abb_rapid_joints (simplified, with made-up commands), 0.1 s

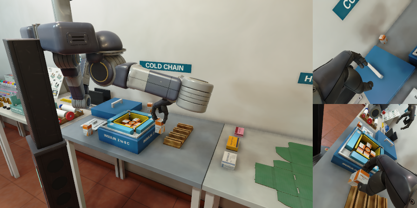R joints 61 79 -103 101 111 -64 -72, 376 -158 166, 0 0 -100, -21 98 0, 33, tips 15 23 124, 23 71 126, 6 71 125, -10 42 56, -22 41 51. L joints 53 27 -8 119 32 -113 -24, 383 389 253, 0 0 -100, -100 0 0, 48, tips 15 -15 124, 23 -78 125, 6 -78 125, -10 -40 66, -21 -39 60. Torso joints 707. Base. Camera -213 -775 589, 63 69 -36, 74 -68 0
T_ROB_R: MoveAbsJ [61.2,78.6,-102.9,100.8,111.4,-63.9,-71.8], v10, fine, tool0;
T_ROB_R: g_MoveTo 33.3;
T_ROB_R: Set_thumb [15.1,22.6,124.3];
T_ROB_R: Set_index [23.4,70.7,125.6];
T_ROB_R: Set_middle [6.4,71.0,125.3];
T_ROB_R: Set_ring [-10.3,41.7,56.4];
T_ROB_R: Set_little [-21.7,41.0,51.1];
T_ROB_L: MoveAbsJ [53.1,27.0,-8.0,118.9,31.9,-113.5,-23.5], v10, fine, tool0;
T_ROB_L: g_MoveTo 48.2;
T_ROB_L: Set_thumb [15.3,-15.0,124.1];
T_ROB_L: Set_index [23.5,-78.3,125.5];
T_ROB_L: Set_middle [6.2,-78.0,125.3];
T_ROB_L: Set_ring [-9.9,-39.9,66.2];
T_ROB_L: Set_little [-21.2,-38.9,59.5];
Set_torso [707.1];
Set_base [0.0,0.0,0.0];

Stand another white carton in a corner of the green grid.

T_ROB_R: MoveAbsJ [53.9,80.5,-99.7,101.7,111.9,-63.0,-64.5], v300, fine, tool0;
T_ROB_R: g_MoveTo 18.5;
T_ROB_R: Set_thumb [15.9,33.3,122.3];
T_ROB_R: Set_index [22.7,64.5,124.4];
T_ROB_R: Set_middle [6.2,66.3,124.0];
T_ROB_R: Set_ring [-10.4,42.3,56.0];
T_ROB_R: Set_little [-21.4,41.4,50.7];
T_ROB_L: MoveAbsJ [53.1,26.9,-8.0,118.9,31.9,-113.4,-23.6], v10, fine, tool0;
T_ROB_L: g_MoveTo 48.4;
T_ROB_L: Set_thumb [15.2,-14.4,124.3];
T_ROB_L: Set_index [23.4,-78.5,125.5];
T_ROB_L: Set_middle [7.0,-78.3,125.4];
T_ROB_L: Set_ring [-9.9,-39.9,66.7];
T_ROB_L: Set_little [-20.5,-38.9,59.5];
Set_base [0.0,-0.1,0.0];
